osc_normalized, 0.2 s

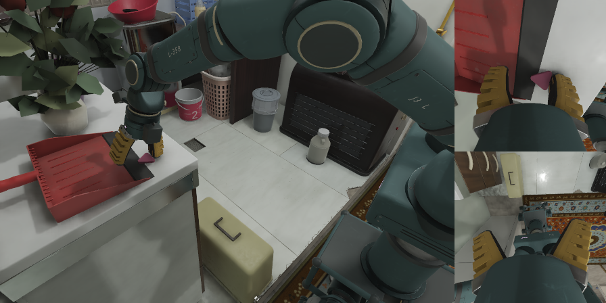R 520 -2 596, 0 0 -100, 0 -100 0, 87. L 639 464 306, 15 26 -95, -16 -94 -29, 62. Camera 198 688 697, 48 -60 -64, -77 -64 2

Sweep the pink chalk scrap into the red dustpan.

[0.000, 0.000, 0.000, 0.000, 0.000, 0.000, -1.00, 0.025, 0.129, 0.025, 0.146, -0.020, 0.019, -0.39]
